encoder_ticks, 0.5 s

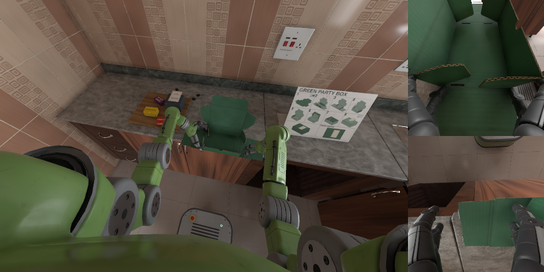R joints 4 -16 63 53 38 -114 -56, 519 -224 908, 12 0 -99, 1 100 0, 126, tips 18 -74 146, 18 74 147, -18 73 147, -18 -73 147. L joints 11 12 52 14 79 -107 16, 566 109 908, 1 -72 -70, -100 1 -3, 126, tips 18 100 128, 18 -101 129, -18 -64 147, -18 69 145. Torso joints 804. Base. Head 12 56. Camera 99 15 1638, 55 12 -83, 21 -98 0
2090,1870,2761,2650,2478,755,1415,126,18,-74,146,18,74,147,-18,73,147,-18,-73,147,2170,2182,2638,2207,2949,831,2235,126,18,100,128,18,-101,129,-18,-64,147,-18,69,145,804,0,0,2048,2185,2686

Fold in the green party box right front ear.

1990,1849,2736,2700,2397,875,1456,126,18,-74,147,18,74,146,-18,75,146,-18,-74,147,2167,2211,2604,2191,2945,832,2233,126,18,100,128,18,-102,129,-18,-64,147,-18,61,147,803,0,0,2048,2183,2686
